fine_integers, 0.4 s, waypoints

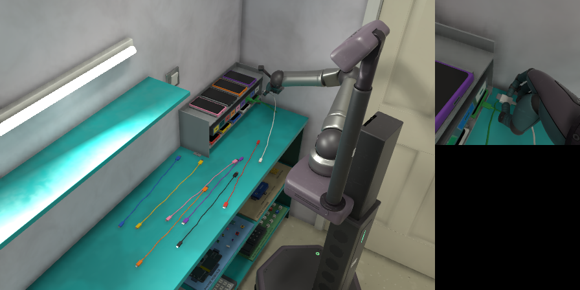R 630 -365 928, 43 8 -90, 19 -98 0, 4, tips 19 33 106, 19 59 108, 7 45 63, -10 43 56, -22 42 51. Base. Camera -466 1209 2165, 52 -57 -64, -73 -68 1
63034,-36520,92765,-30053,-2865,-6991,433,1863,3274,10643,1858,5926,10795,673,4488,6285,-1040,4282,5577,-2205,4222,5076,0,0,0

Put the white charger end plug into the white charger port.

64415,-36232,92264,-30028,-2932,-7043,0,1864,3775,10442,1911,5326,10485,675,4461,6297,-1061,4311,5551,-2167,4223,5088,-21,7,-1
